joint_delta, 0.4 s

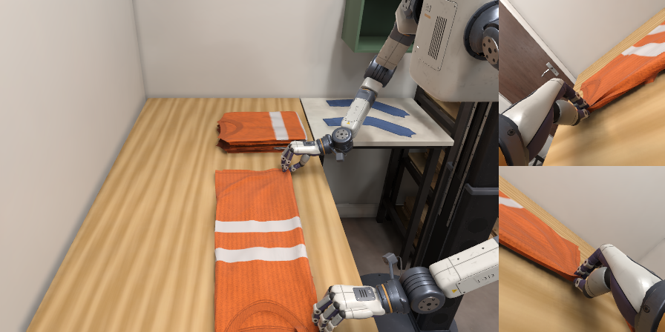R joints 1 39 -60 92 -67 -49 114, 446 -198 826, 55 0 -83, 83 0 55, 0, tips 16 33 123, 21 48 125, 5 46 125, -12 47 122, -28 49 109. L joints -23 38 -8 81 40 15 -2, 434 430 825, 55 0 -83, -83 0 -55, 0, tips 16 -38 125, 22 -53 126, 6 -54 126, -12 -47 122, -27 -49 109. Torso joints 881. Base. Camera 615 990 1570, -3 -85 -52, -100 3 1

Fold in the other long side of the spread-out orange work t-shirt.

R476515500534528492473500t505538480i497477488m500489493r500500500l500501500 L459500524531504479492500t505455473i496527487m499513493r500499500l500500500
